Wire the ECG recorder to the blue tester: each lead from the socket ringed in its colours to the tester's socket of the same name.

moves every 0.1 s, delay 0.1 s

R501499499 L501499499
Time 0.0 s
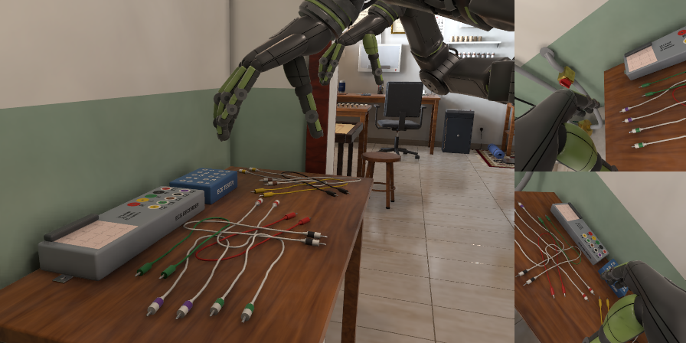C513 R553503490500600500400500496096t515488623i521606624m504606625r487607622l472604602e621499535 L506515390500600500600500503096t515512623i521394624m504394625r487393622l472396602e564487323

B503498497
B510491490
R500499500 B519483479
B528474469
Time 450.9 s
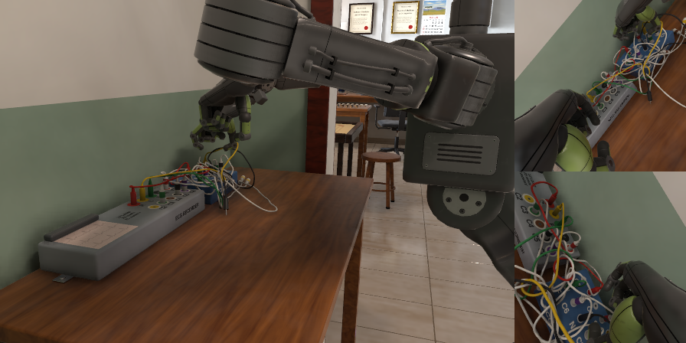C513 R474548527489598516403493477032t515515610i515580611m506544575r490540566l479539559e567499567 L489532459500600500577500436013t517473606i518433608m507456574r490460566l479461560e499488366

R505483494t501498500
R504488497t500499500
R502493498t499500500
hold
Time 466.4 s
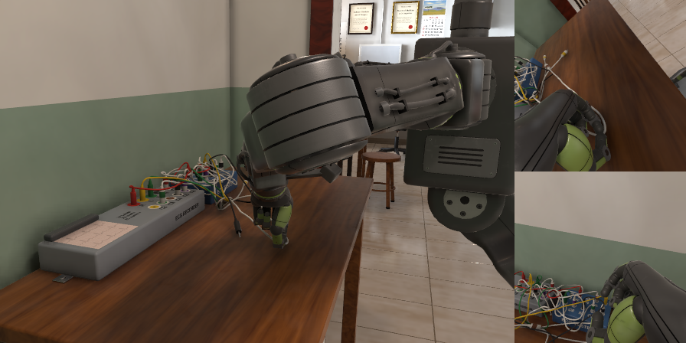C513 R514525537450576458414462533013t517527606i517567608m506544575r490540566l478539560e629505580 L513578441500600500484500401000t518462607i519449608m507455563r490457556l478458551e512507346

hold
hold
L501499499
L501499498
L501499496
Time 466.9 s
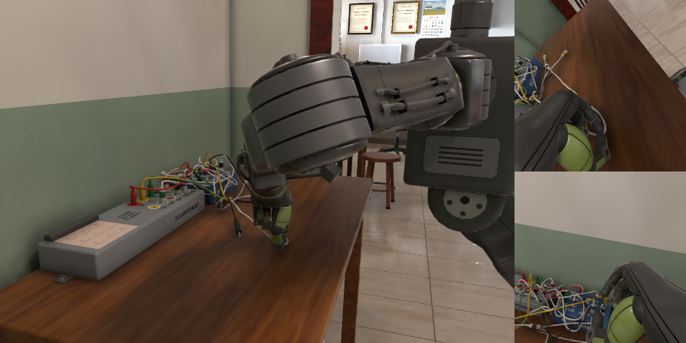C513 R514525537450576458414462533013t517527606i517567608m506544575r490540566l478539560e629505580 L513578441500600500484500401000t518462607i519449608m507455563r490457556l478458551e513507346

L501500494
L501500494
L501500494
L501499494500501500500
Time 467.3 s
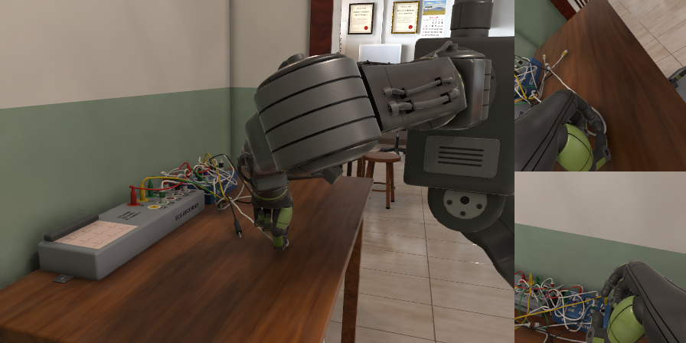C513 R514525537450576458414462533013t517527606i517567608m506544575r490540566l478539560e629505580 L514578439500600500484500401000t518462607i519449608m507455563r490457556l478458551e514507344

L501499493
L501500493
L502500494
L502500494500501500500
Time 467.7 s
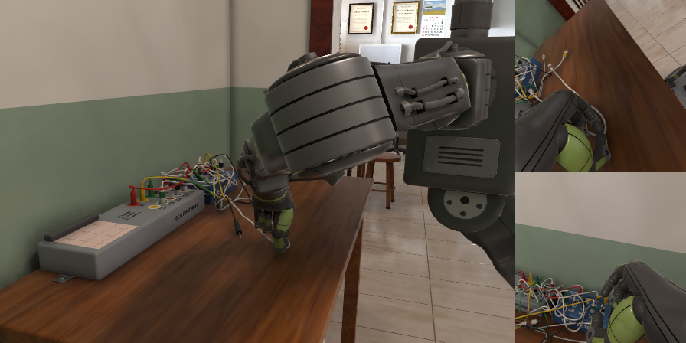C513 R514525537450576458414462533013t517527606i517567608m506544575r490540566l478539560e629505580 L514578436500600500483500401000t518462607i519449608m507455563r490457556l478458551e517507342

L501499494
L501499494
L501499494
L501500494500501500500
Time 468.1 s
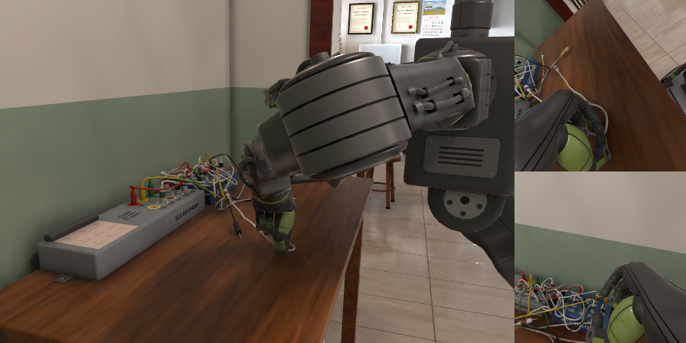C513 R514525537450576458414462533013t517527606i517567608m506544575r490540566l478539560e629505580 L514578434500600500482500402000t518462607i519449608m507455563r490457556l478458551e519507340

L501500494
L501500494
L501500494
L501500494
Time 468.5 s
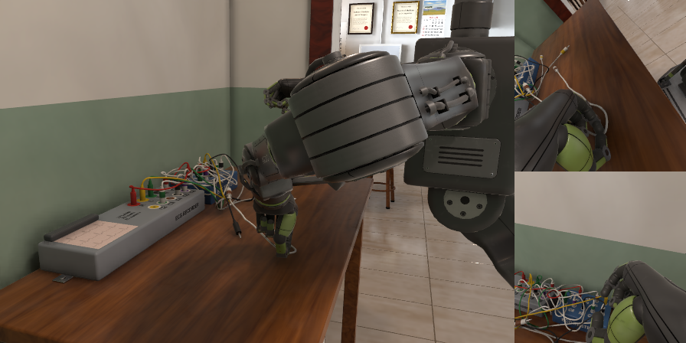C513 R514525537450576458414462533013t517527606i517567608m506544575r490540566l478539560e629505580 L515578432500600500481500402000t518462607i519449608m507455563r490457556l478458551e522507338

L501499494500501500500
L501499494
L501500494
L501500494
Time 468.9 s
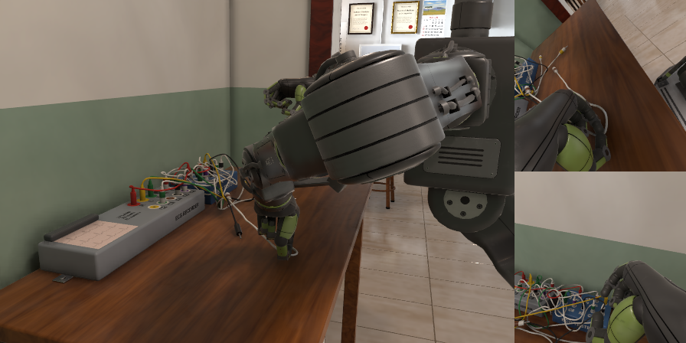C513 R514525537450576458414462533013t517527606i517567608m506544575r490540566l478539560e629505580 L515578429500600500480500402000t518462607i519449608m507455563r490457556l478458551e524507337

L501500494
L501499494500501500500
L502500493
L501500493
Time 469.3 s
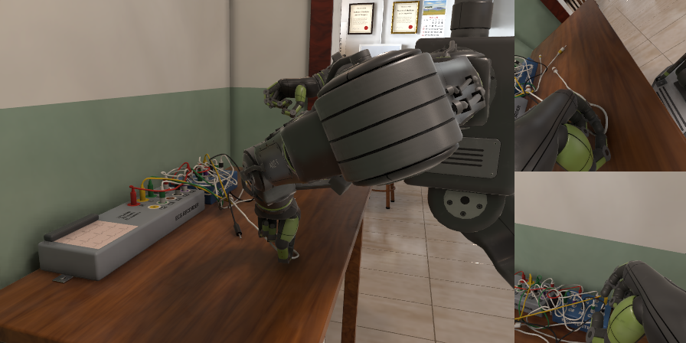C513 R514525537450576458414462533013t517527606i517567608m506544575r490540566l478539560e629505580 L515578427500600500480500402000t518462607i519449608m507455563r490457556l478458551e527506335

L501500494
L501499494
L501499494500501499500
L501500494
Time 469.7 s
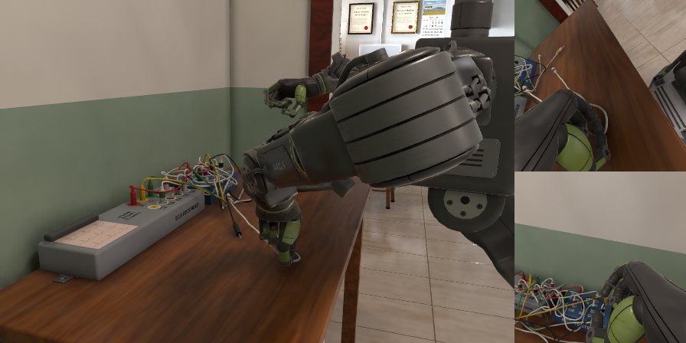C513 R514525537450576458414462533013t517527606i517567608m506544575r490540566l478539560e629505580 L516578424500600500479500402000t518462607i519449608m507455563r490457556l478458551e529506333

L501500494
L501500494
L501499495
L501500494500501500500
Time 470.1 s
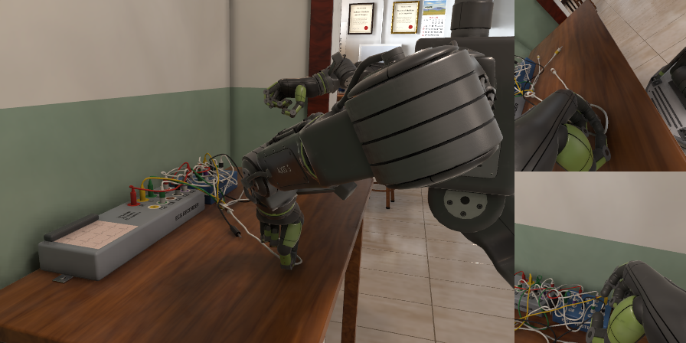C513 R514525537450576458414462533013t517527606i517567608m506544575r490540566l478539560e629505580 L516579422500600500479500402000t518462607i519449608m507455563r490457556l478458551e532506332

L501500494
L500500495
L500499497
hold
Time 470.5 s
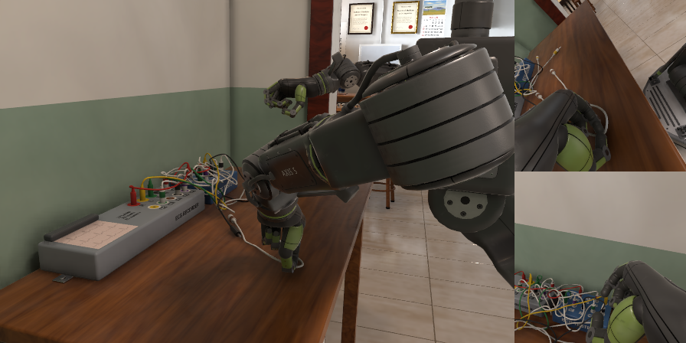C513 R514525537450576458414462533013t517527606i517567608m506544575r490540566l478539560e629505580 L516579419500600500478500403000t518462607i519449608m507455563r490457556l478458551e534506331

hold
hold
hold
hold
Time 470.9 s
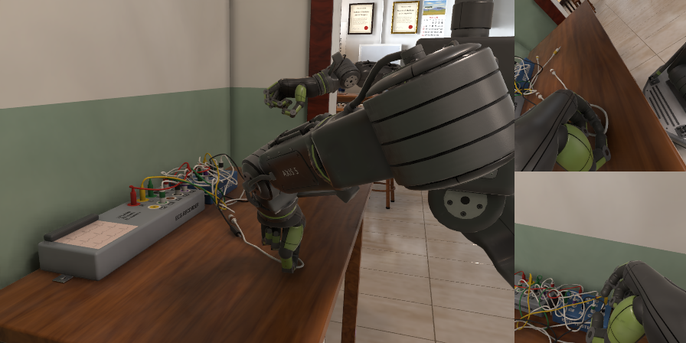C513 R514525537450576458414462533013t517527606i517567608m506544575r490540566l478539560e629505580 L516579419500600500478500403000t518462607i519449608m507455563r490457556l478458551e535506331

L499500501
hold
hold
hold
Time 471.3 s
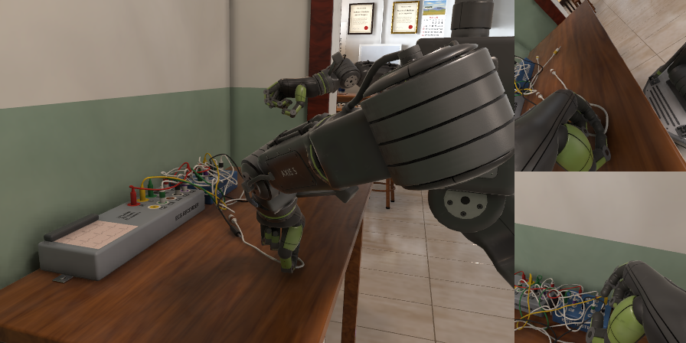C513 R514525537450576458414462533013t517527606i517567608m506544575r490540566l478539560e629505580 L516579419500600500478500403000t518462607i519449608m507455563r490457556l478458551e534506331

hold
L501499499
L503500498
L505501497
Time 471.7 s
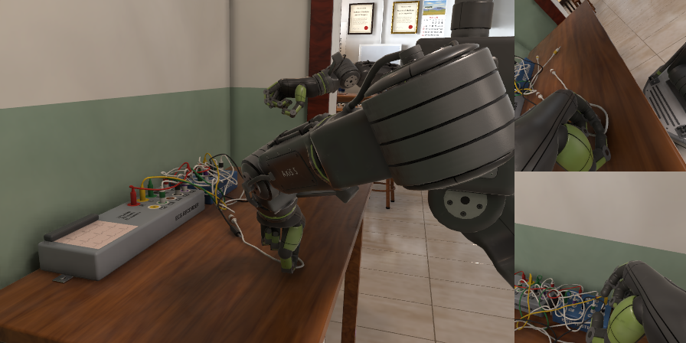C513 R514525537450576458414462533013t517527606i517567608m506544575r490540566l478539560e629505580 L516579419500600500478500403000t518462607i519449608m507455563r490457556l478458551e534506331

L506501496
L507501495
L508502494500501501500
L509503494
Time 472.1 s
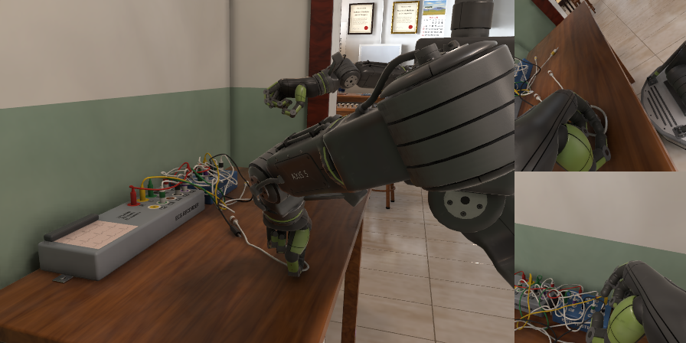C513 R514525537450576458414462533013t517527606i517567608m506544575r490540566l478539560e629505580 L519579417500600500478500403000t518462607i519449608m507455563r490457556l478458551e537506329

L510502494
L508502494
L506501495
L504501497
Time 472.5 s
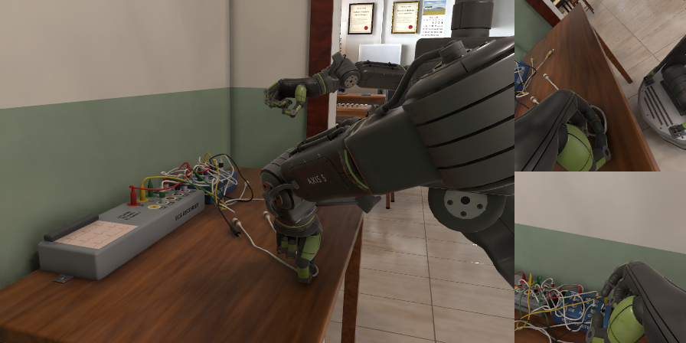C513 R514525537450576458414462533013t517527606i517567608m506544575r490540566l478539560e629505580 L523581414499600500477500403000t518462607i519449608m507455563r490457556l478458551e541505328

L503500498e505502499
Le503502500
hold
hold
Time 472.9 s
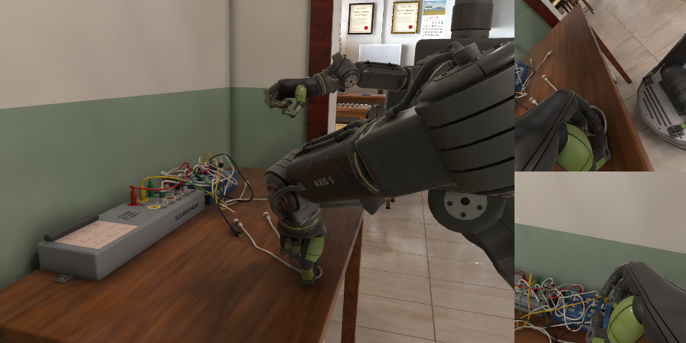C513 R514525537450576458414462533013t517527606i517567608m506544575r490540566l478539560e629505580 L524581414499600500477500403000t518462607i519449608m507455563r490457556l478458551e544505327

hold
L500500500t501490494i502509494
Lt501494496i501504496m500500502r500501502l500501501
Lt500504500i499493499m499501504r500501503l501502505
Lt499510500i498485500m499503508r500502508l501503506
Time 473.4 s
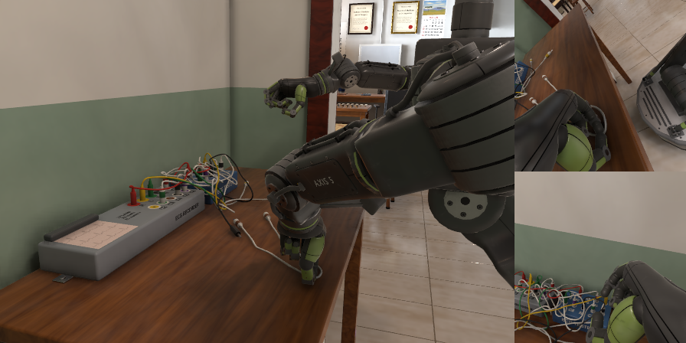C513 R514525537450576458414462533013t517527606i517567608m506544575r490540566l478539560e629505580 L524581414499600500477500403000t518462606i519448607m507455564r490458557l478459551e543505327

Lt499512501i498485501m500501508r500501505l500501505
Lm500500506
Lt500503500m500499504r500500502l500500502
hold
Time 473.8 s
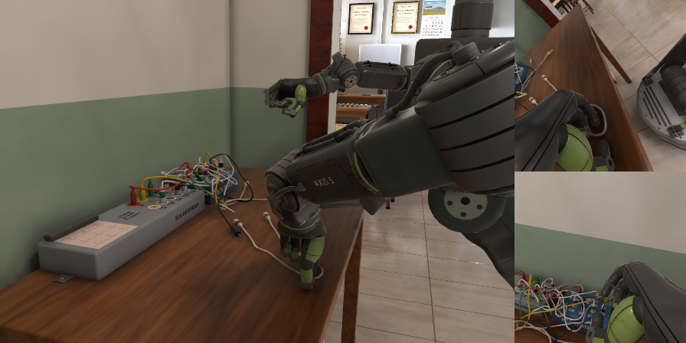C513 R514525537450576458414462533013t517527606i517567608m506544575r490540566l478539560e629505580 L524581414499600500477500403013t517473607i517434607m506457573r490459563l478461557e543505327

Lr500500502l501500502
Lr500500502
hold
Lr500501501
L499498500
L499493500
L500489501
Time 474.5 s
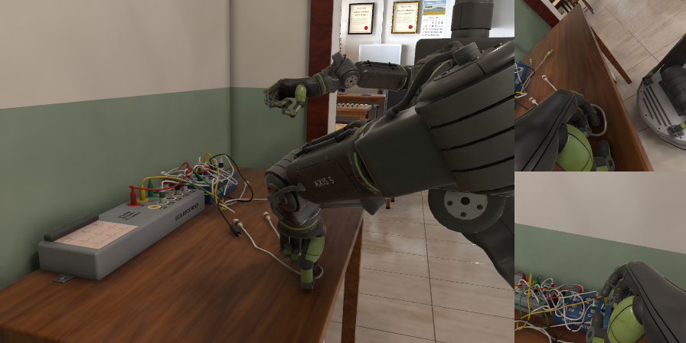C513 R514525537450576458414462533013t517527606i517567608m506544575r490540566l478539560e629505580 L524581414499600500477500403013t517473607i517433608m506457574r490460566l479461559e544505327

L499483503500499500500i500501500
L498478505500498500500
L496475509500498500500
L495474512500497499500
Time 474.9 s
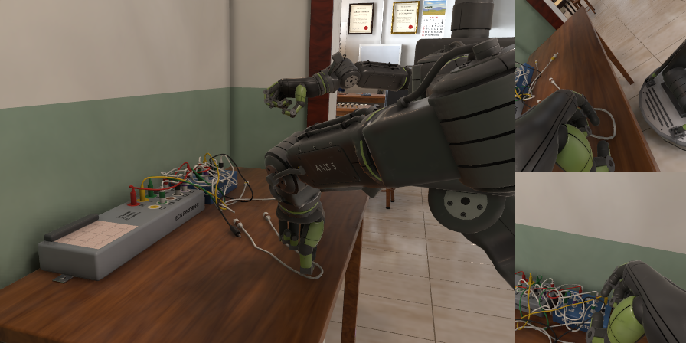C513 R514525537450576458414462533013t517527606i517567608m506544575r490540566l478539560e629505580 L523574415499600500478500402013t517473607i517433608m506457574r490460566l479461559e546505326

L494477512500497499500
L495486507
hold
hold
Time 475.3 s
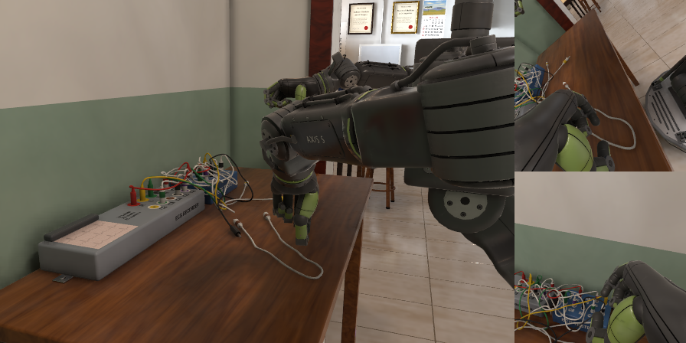C513 R514525537450576458414462533013t517527606i517567608m506544575r490540566l478539560e629505580 L521565419500600500482500402013t517473607i517433608m506457574r490460566l479461559e543505327

L500500500
hold
L499499501500499500500
R497500495 L495496505500496500500
R494500488 L489492510500492500500
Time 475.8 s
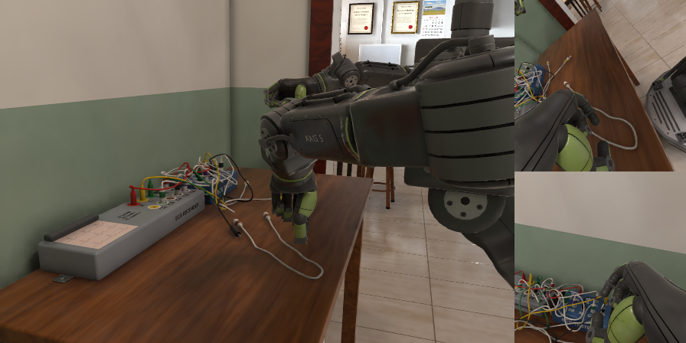C513 R514525537450576458414462533013t517527606i517567608m506544575r490540566l478539560e629505580 L521565419500600500483500401013t517473607i517433608m506457574r490460566l479461559e542505327

R490501478 L477486519500485499500
R485502468 L468480527500478499500
R480503459 L460475533500472499500
R478504453 L457473536500469499500
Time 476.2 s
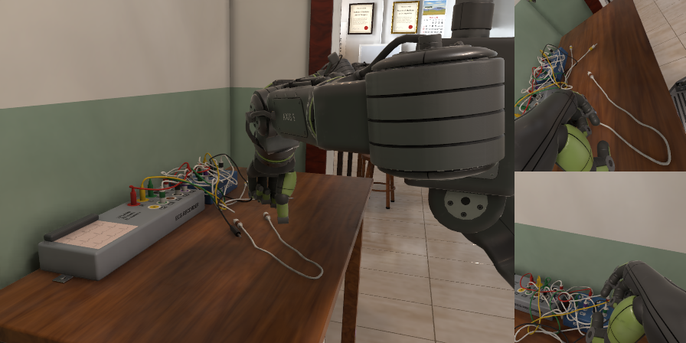C513 R509526525450576458414462533013t517527606i517567608m506544575r490540566l478539560e620506582 L510558428501600500509500400013t517473607i517433608m506457574r490460566l479461559e533505331

R480503456e445507496 L461475536501468499500e457487531
R484502463e452504492 L467479534501467500500
R490500474 L476485529500467500500
R495500484 L485492525501467500500
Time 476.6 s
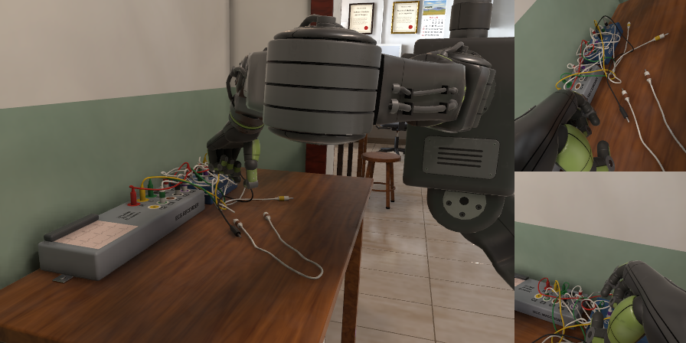C513 R501528508451576458414462533013t517527606i517567608m506544575r490540566l478539560e597509580 L494549443503600501553500415013t517473607i517433608m506457574r490460566l479461559e515500344

R498499493 L491495522501467500500
L496499520501468500500
L499503519501468500500e473491544
L501507518501467500500
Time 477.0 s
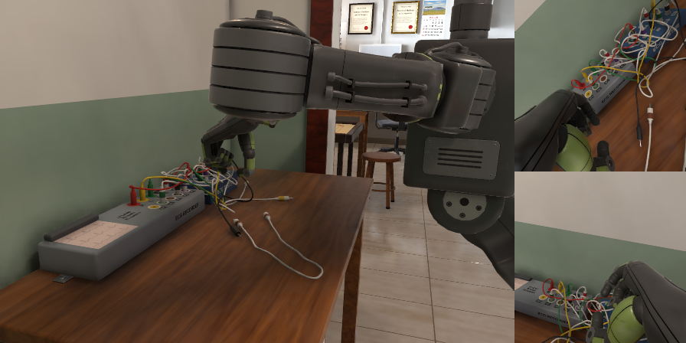C513 R500528505450576458414462533013t517527606i517567608m506544575r490540566l478539560e591511578 L490547453503600504586500449013t517473607i517433608m506457574r490460566l479461559e502498359

L504512516501467500500
L508518514501468500500
L511521512501468501500
R501498499 L512523512501469501500e488507554
